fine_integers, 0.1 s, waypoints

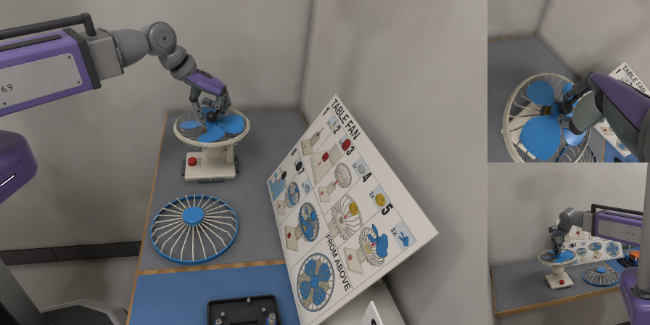R 436 484 180, 0 -2 -100, 87 50 -1, 30, tips 15 25 122, 24 70 124, 6 69 123, -8 29 69, -17 31 60. Camera 717 -220 596, -21 77 -61, 96 27 1
43592,48418,17966,15665,27135,-273,2991,1453,2451,12171,2377,6965,12371,557,6919,12299,-812,2883,6915,-1708,3066,6015

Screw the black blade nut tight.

43668,48377,17924,2347,31337,-159,2968,1509,2514,12173,2377,6926,12338,552,6928,12297,-839,3120,7585,-1766,3221,6958
